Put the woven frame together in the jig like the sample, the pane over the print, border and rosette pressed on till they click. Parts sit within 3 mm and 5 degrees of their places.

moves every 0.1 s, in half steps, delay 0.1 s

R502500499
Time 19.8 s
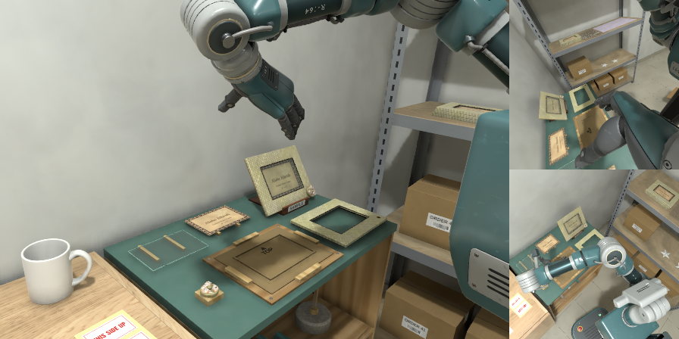C520 R501534415479569569598518512096t515488623i521606624m504606625r487607622l472604602e560481402

R502494499
R502480499e500484500
R503462498e500466500
R503448498e500454500
R503448498e500454500
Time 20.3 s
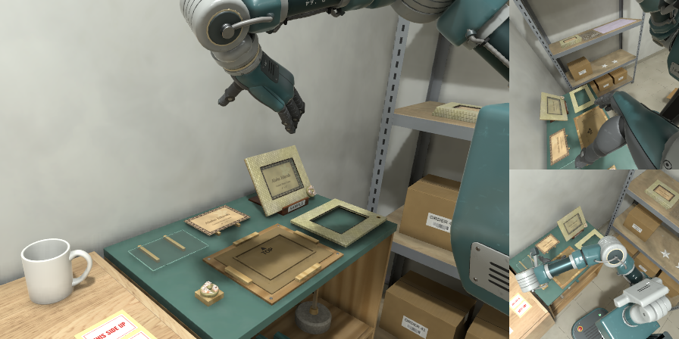C520 R501529415479569569598517512096t515488623i521606624m504606625r487607622l472604602e561475402

R502450499e500456500
R502456499e498458501
R501460497e498460501
R501470497e497462502
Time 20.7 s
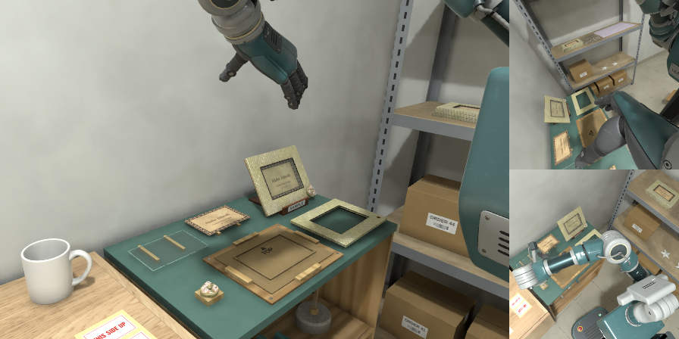C520 R501519415479569569598517512096t515488623i521606624m504606625r487607622l472604602e561466402

Re497478502
R502496499
hold
hold
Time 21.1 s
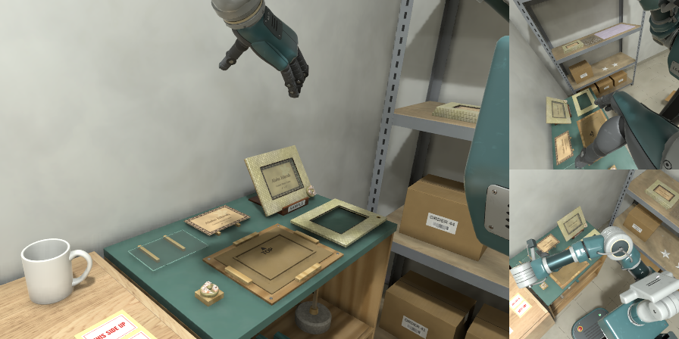C520 R501516415479569569598517512096t515488623i521606624m504606625r487607622l472604602e560463402

hold
hold
B499503506
B497511520
B493521540
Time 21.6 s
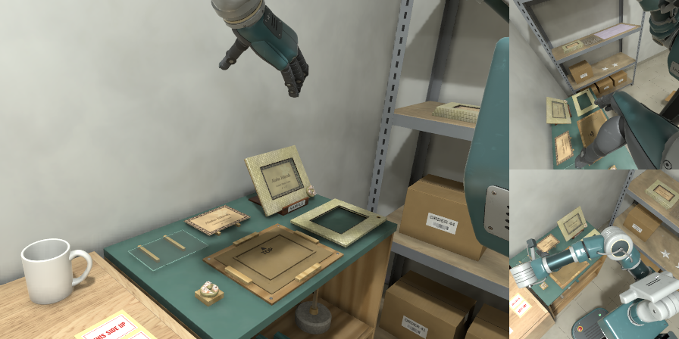C520 R500516415478569569598518513096t515488623i521606624m504606625r487607622l472604602e558463400

B489530556
B487534564
B488533562
B491527551
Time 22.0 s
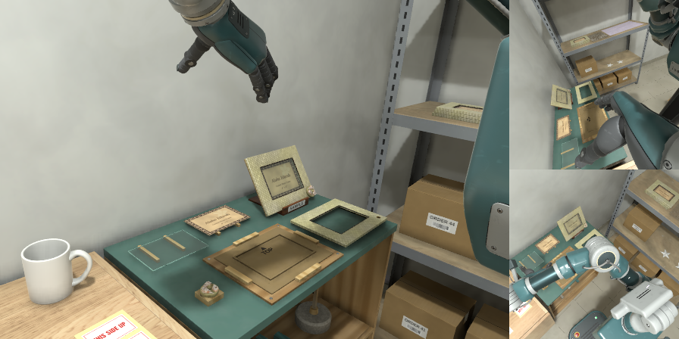C520 R482516388468569565594517528096t515488623i521606624m504606625r487607622l472604602e541463382

B494517533
hold
hold
hold
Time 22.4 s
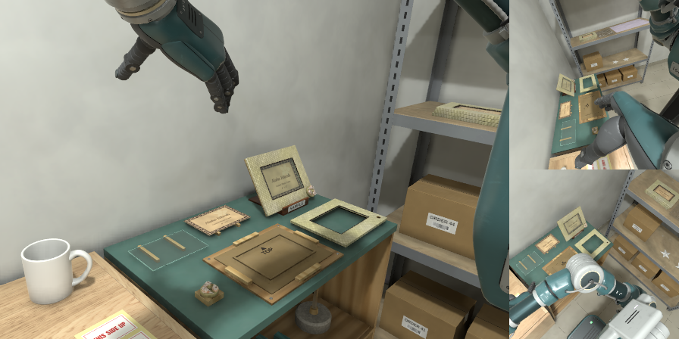C520 R474516373463569562592517536096t515488623i521606624m504606625r487607622l472604602e535463376

hold
hold
R500500493
hold
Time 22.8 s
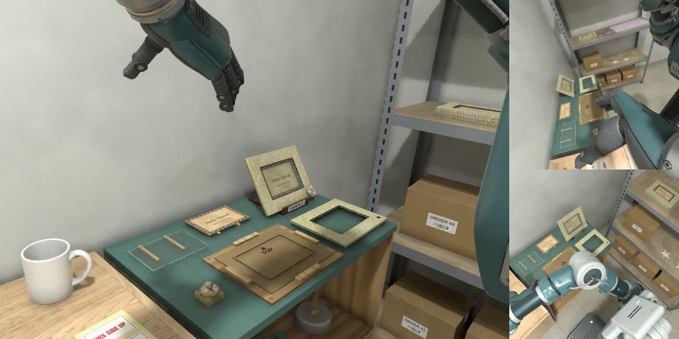C520 R475516375463569562592517535096t515488623i521606624m504606625r487607622l472604602e535463376

hold
hold
Ri500501500
Rt500496498i500506497m500503498r500501500
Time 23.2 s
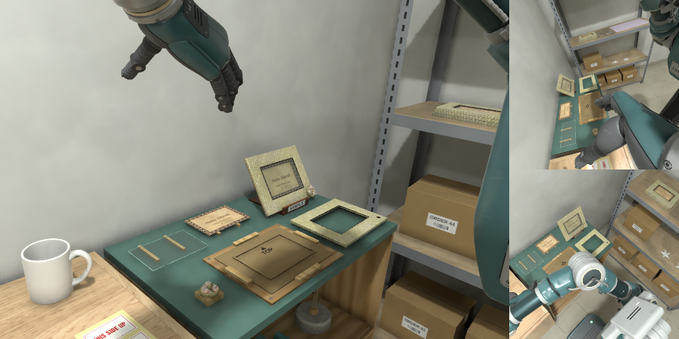C520 R475516375463569562592517535096t515488623i521606624m504606625r487607622l472604602e535463376

Rt498487494i500514492m500510494r500506497l500503498
Rt500481488i500521486m500513491r500515491l499510493
Rt499481487i500520486m500519486r500516488l499513489
Ri500513489m500515489r500516487l498514487
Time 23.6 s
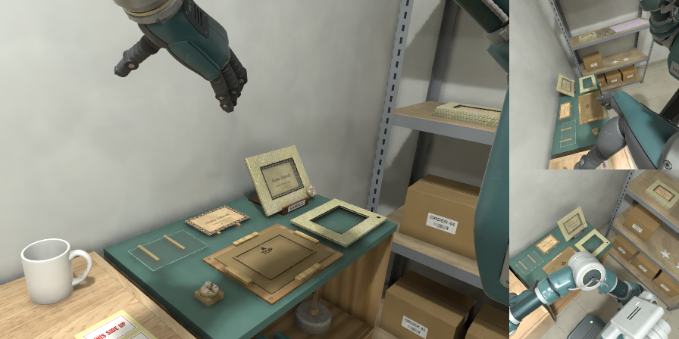C520 R475516375463569562592517535096t514476617i521618619m504615620r487614618l472608600e535463376

Rt501495494i500505494r500510491l499509491
Rr500506495
Rt501499498m500501499l499504496
Rl499504495
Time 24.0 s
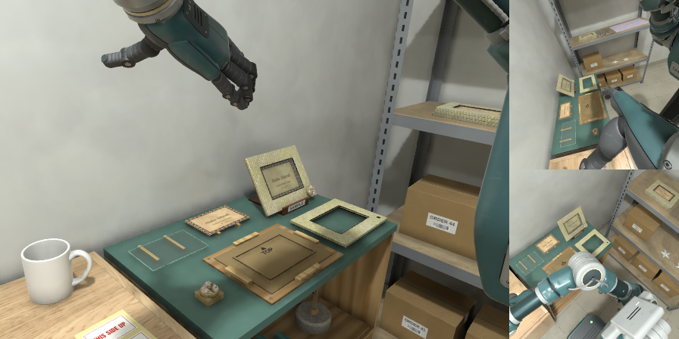C520 R475516375463569562592517535096t515464607i521629607m504630609r487630605l471620589e535463376

R502504496497500499500l499504495
R502514492490498499500l499504495
R502526487480496498500
R502536480473496498500l499502497
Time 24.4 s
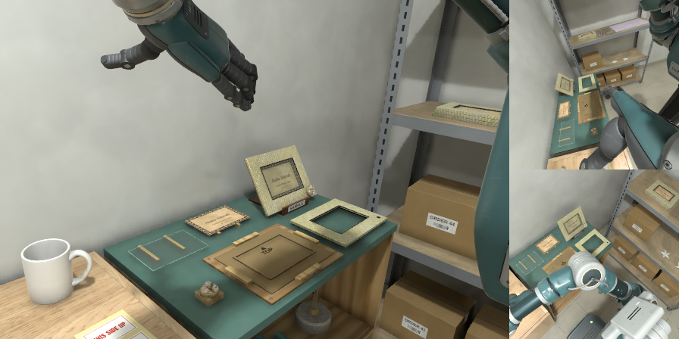C520 R475517374463571560592518535096t515464606i521629607m504630608r487630604l470623586e535464376

R503546470463494497500
R504554460453494496500e496522540
R506556449444494497500e497526549
R511556437435496497500e498534558
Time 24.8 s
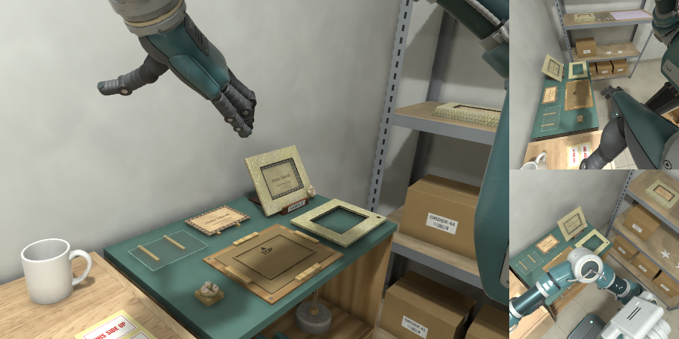C520 R475528366463586535591526532096t515464606i521629607m504630608r487630604l470623586e534468385

R512550424425498497500e499544567
R513538414418500496500e502552572
R513520406410504499500e504558575
R512498401404510500500
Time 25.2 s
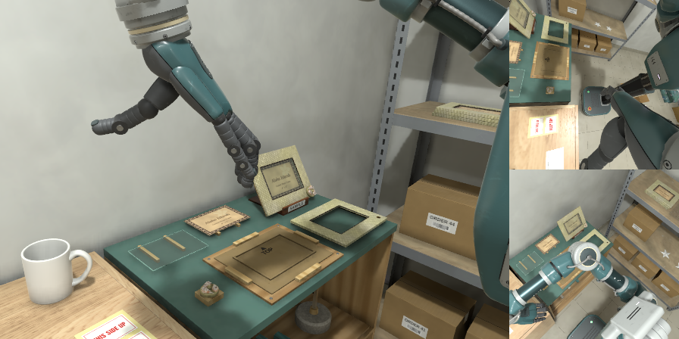C520 R477538349465593487592537516096t515464606i521629607m504630608r487630604l470623586e534478399

R508470406400516501500
R502442419396520498500e517592581
R494416440393528498500e528596581
R481406462397538497500e533598573
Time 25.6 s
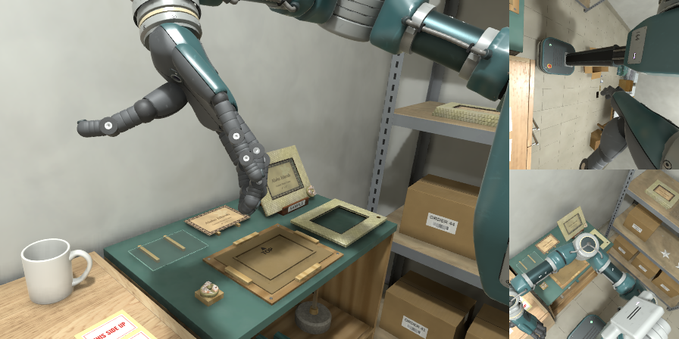C520 R477529330461565435591534479096t515464606i521629607m504630608r487630604l470623586e538494415

R467406485406546492500e532598560
R453410508413550488500e532600548
R444416534414556482500e536598544
R436424565415560477500e546602540
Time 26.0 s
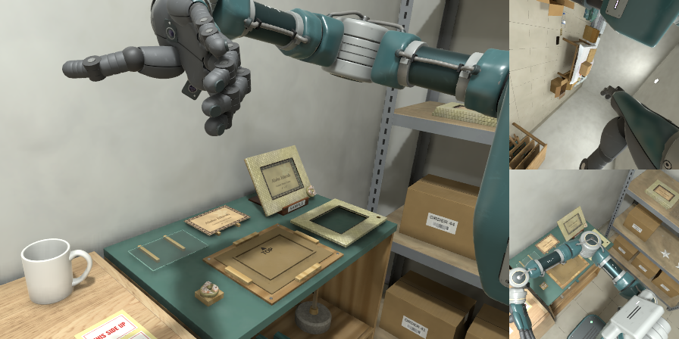C520 R469508328439520424578501438096t515464606i521629607m504630608r487630604l470623586e545513426

R435440596418562470500e549600534
R435462624423564465500e555600529
R441490644426564459500e561600523
R450520660427562453500e567598518
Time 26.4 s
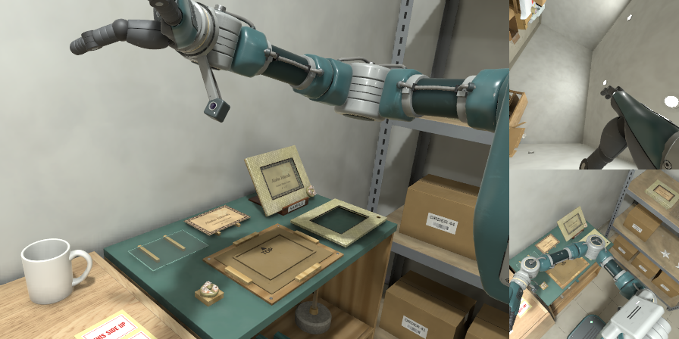C520 R455497350413502451541447425096t515464606i521629607m504630608r487630604l470623586e556532432

R461552667429560450500e571592513
R476584667433560445500
R493610661437556440500
R515632650443552437500
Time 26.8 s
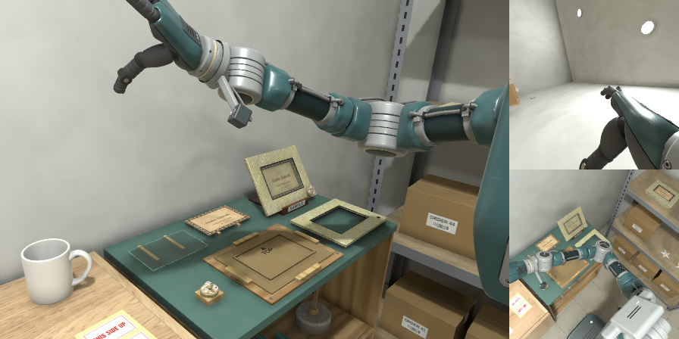C520 R448509386404522485487412455096t515464606i521629607m504630608r487630604l470623586e571548434

R535650633446548435500e581564495
R554660612449544433500e580562489
R566654589457540437500e572556484
R567622579470538448500e557546482
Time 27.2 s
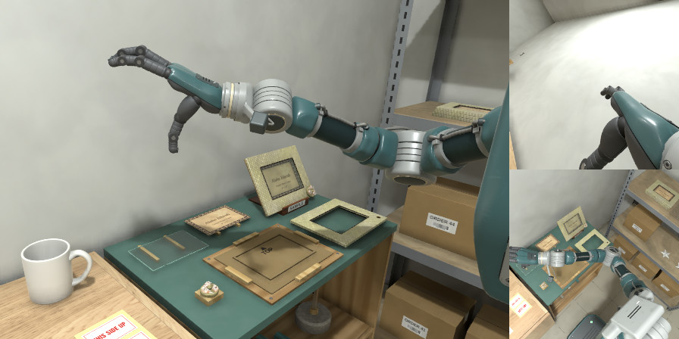C520 R456541413420560498440420500096t515464606i521629607m504630608r487630604l470623586e587560433

R564594574482538455500e539542479
R565580568488536458500e530538477
R571576562489534460500e528534476
R577572554489532460500e528532476
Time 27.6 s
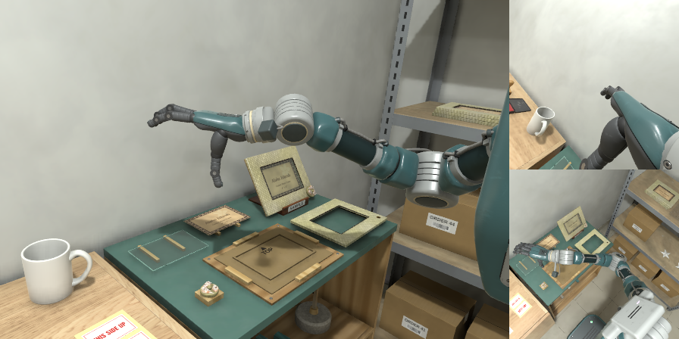C520 R470562428443582505421444527096t515464606i521629607m504630608r487631604l470623586e594569428

R580568547490530461500e527528479
R581562540490528464500e525526480
R578554532490526469500e524522481
R576548524491522470500e522520482
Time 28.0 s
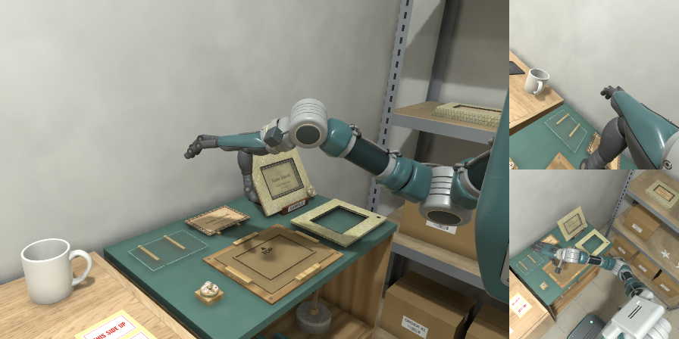C520 R488576438467594506418468547096t515464606i521629607m504630608r487631604l470623586e600574424

R570540518492518472500e518516484
R563534515492516475500e517512485
R556530510492514479500e513510487
R546524507494512483500e513508490
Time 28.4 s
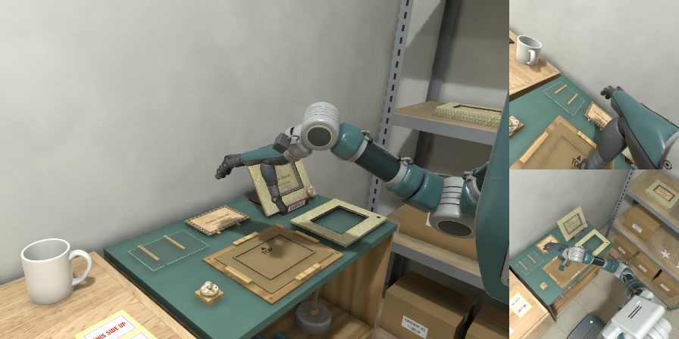C520 R502585442486599503421487559096t515464606i521629607m504630608r487631604l470623586e604577420

R537518503496510486500e509506492
R526510500498506489500e506504494
R515506498499504494500
R508502498
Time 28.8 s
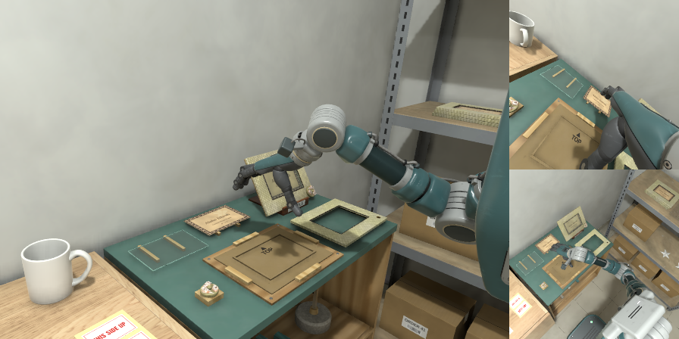C520 R510589443495600500423496564096t515464606i521629607m504630608r487631604l470623586e606578419

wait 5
R500498496
hold
hold
hold
R491504508t500504504i500496504m500495504r500496504l502495505
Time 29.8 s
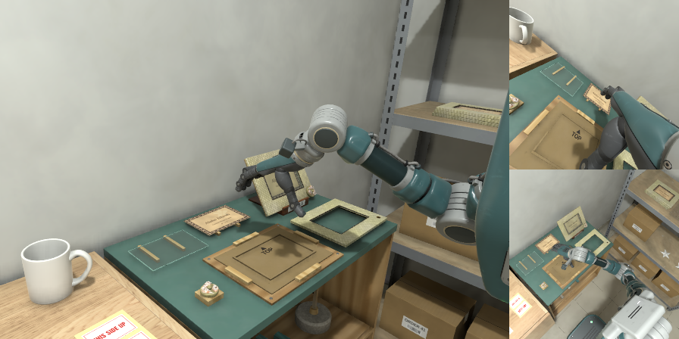C520 R510589442495600500424496565096t515464606i521629607m504630608r487631604l470623586e606578419

R481514523t500510508i500490508m500490508r500490508l502490510
R465526542t500512509i500488510m500488510r500488510l501494506
R454536559t500510507i500488509m500488509r500488509l500495504
R445544571t500507505i500495504m500495504r500495504
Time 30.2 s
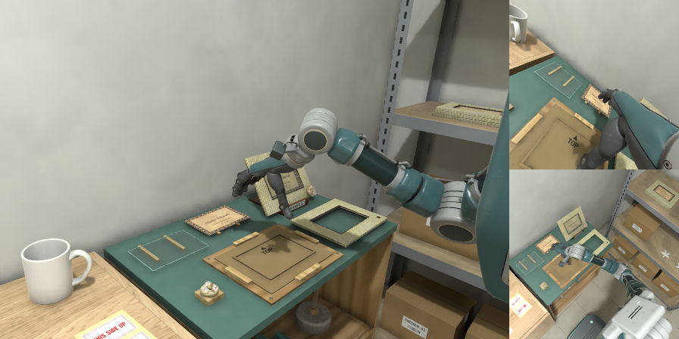C520 R504594450495600500424497564096t515475616i521617618m504618619r487618615l472612596e601578420

R441548576500500500500i500496502m500496502r500496502
R439548577t500500501i500497501
R440548579t500501500i500493503m500495502l499503498
R443546575t500497498i500500501m500500501
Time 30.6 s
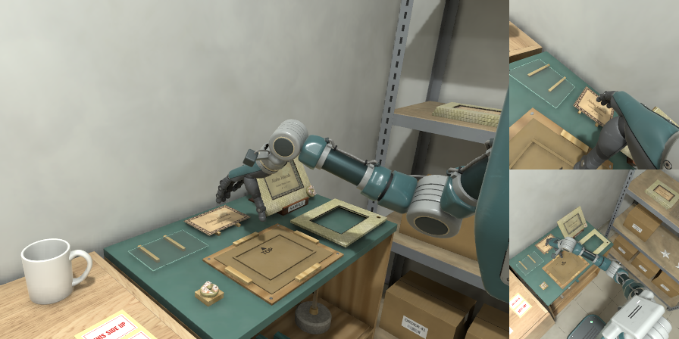C520 R492604466496600499423498564096t515479619i521612620m504613621r487614617l472609599e588575421

R448542569503500501500t500502500m500501500
R460530553t500501500
R474518535t500502501i500500499
R486508516
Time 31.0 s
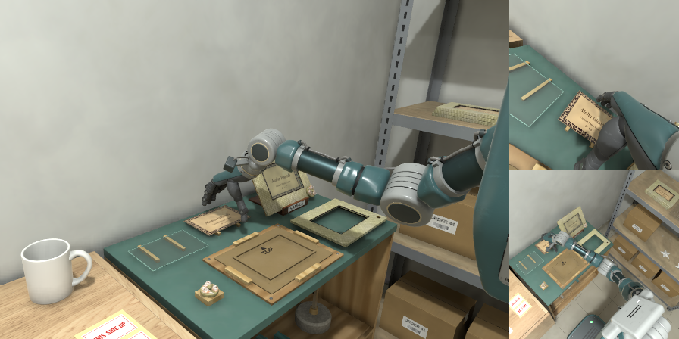C520 R483611478496600499423497564096t515480618i521613620m504614621r487614617l472611597e577570423

hold
hold
hold
hold
R495508508
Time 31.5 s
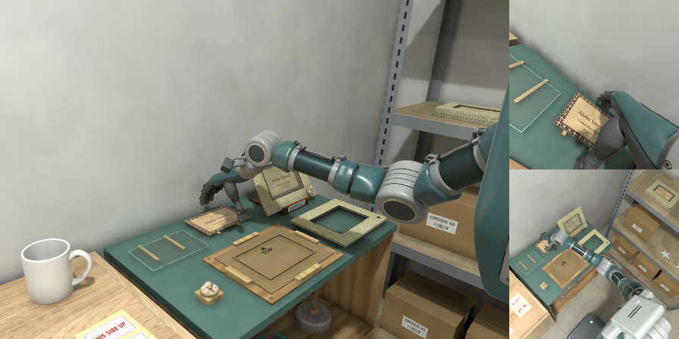C520 R483611478496600500423497564096t515481619i521613620m504614621r487614617l472611597e576570423

R490516518
R483524527
R482528528500502500500
R486526523
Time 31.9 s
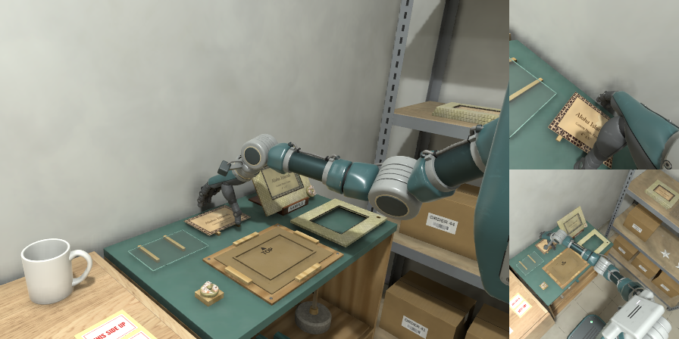C520 R480616483496600499424497565096t515481619i521613620m504614621r487614617l472611597e570567423

R492520514
R499514505
R500512500
R500514496
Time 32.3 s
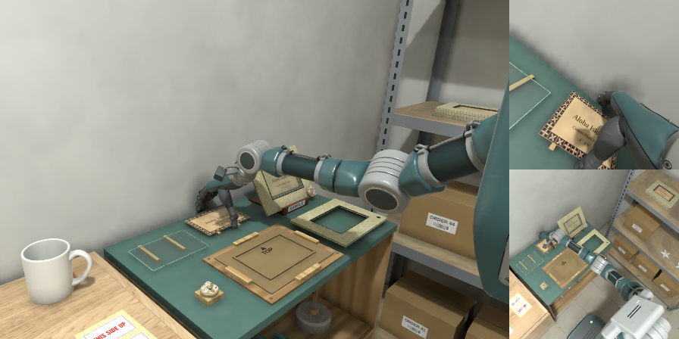C520 R478620486496600499424497565096t515481619i521613620m504614621r487614617l472611597e567565422

R500514496
R501508497
hold
hold
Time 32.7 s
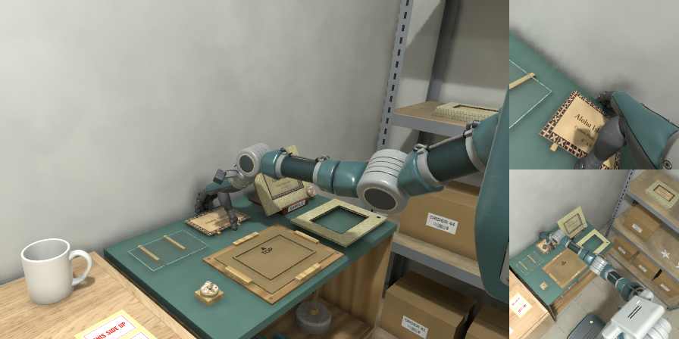C520 R478621486496600499424497565096t515480618i521613620m504614621r487614617l472611597e566564422

R502500496
R502496496
Rt500506503i500497502m500494503r500496503l500491506
R501496497t500505503
